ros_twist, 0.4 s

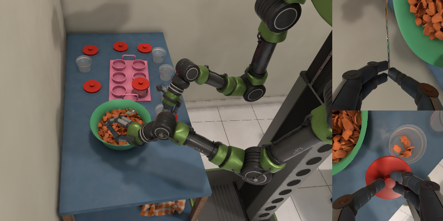R 421 -170 892, 1 -6 -100, -76 -65 3, 9, tips 0 -13 143, 12 13 146, -12 15 145. L 666 -87 959, 77 -61 -20, 9 42 -90, 0, tips 0 8 144, 12 -5 146, -12 -5 146. Base. Camera 674 610 1839, -20 -64 -75, -98 18 11

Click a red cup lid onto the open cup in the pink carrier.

right_twist: {linear: {x: 0.000, y: -0.012, z: 0.000}, angular: {x: -0.02, y: 0.00, z: 0.00}}
right_gripper: {position: 0.000}
right_thumb: {thumb_x: 0.000, thumb_y: 0.000, thumb_z: 0.000}
right_index: {index_x: 0.000, index_y: 0.000, index_z: 0.000}
right_middle: {middle_x: 0.000, middle_y: 0.000, middle_z: 0.000}
left_twist: {linear: {x: 0.000, y: 0.000, z: 0.000}, angular: {x: 0.00, y: 0.00, z: 0.00}}
left_gripper: {position: 0.000}
left_thumb: {thumb_x: 0.000, thumb_y: 0.000, thumb_z: 0.000}
left_index: {index_x: 0.000, index_y: 0.000, index_z: 0.000}
left_middle: {middle_x: 0.000, middle_y: 0.000, middle_z: 0.000}
cmd_vel: {linear: {x: 0.000, y: 0.000}, angular: {z: 0.000}}
